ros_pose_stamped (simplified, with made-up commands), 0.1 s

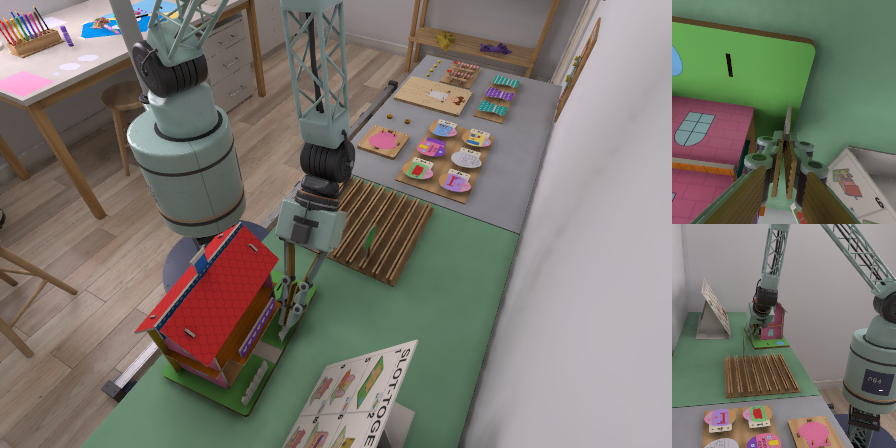R 11 -678 54, -52 -39 -76, 59 -80 1, 3. Base. Camera -133 -1080 790, 37 57 -73, 85 -52 2
pose: {position: {x: 0.0111, y: -0.6781, z: 0.0536}, orientation: {x: 0.893, y: 0.292, z: -0.325, w: 0.111}}
gripper: {position: 0.0030}
base: {forward: 0.0000, left: 0.0000, turn_left: 0.000}

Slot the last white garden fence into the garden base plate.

pose: {position: {x: 0.0107, y: -0.6769, z: 0.0488}, orientation: {x: 0.893, y: 0.292, z: -0.327, w: 0.104}}
gripper: {position: 0.0000}
base: {forward: 0.0001, left: 0.0001, turn_left: -0.001}
